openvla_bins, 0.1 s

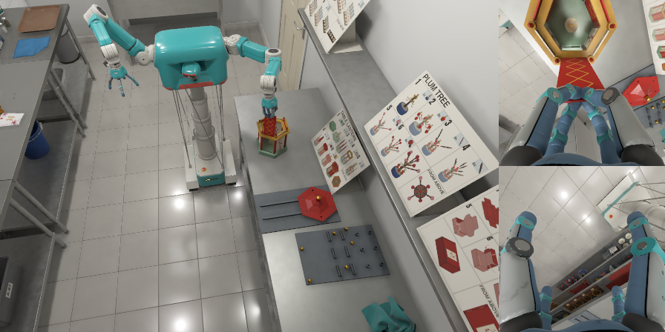R -690 -441 1763, 0 59 81, 98 -15 11, 126, tips 0 -73 123, 72 0 123, 0 72 123, -72 0 123. L 115 -276 1742, 11 63 76, 91 -38 18, 1, tips 0 7 123, 7 0 122, 0 -7 123, -8 0 122. Base. Camera 2451, 0 -59 -81

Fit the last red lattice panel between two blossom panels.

128 128 128 128 128 128 255 128 128 128 128 128 128 128 128 128 128 128 128 128 134 136 128 128 128 0 128 128 128 128 128 128 128 128 128 128 128 128 128 128 128
